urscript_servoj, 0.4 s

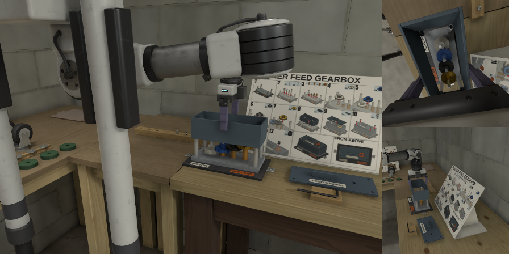R joints 92 98 -88 123 98 -87 121, 590 -200 138, 0 1 -100, 100 1 0, 97. Torso joints 642. Base. Camera -237 -459 399, 86 41 -31, 42 -91 -1
servoj([1.6006, 1.7092, -1.5344, 2.1430, 1.7137, -1.5268, 2.1060])
rq_move(30)
set_torso([0.642])
set_base([0.000, 0.000, 0.0000])

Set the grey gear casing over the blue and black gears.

servoj([1.5976, 1.6751, -1.5841, 2.1489, 1.6574, -1.5023, 2.1110])
rq_move(53)
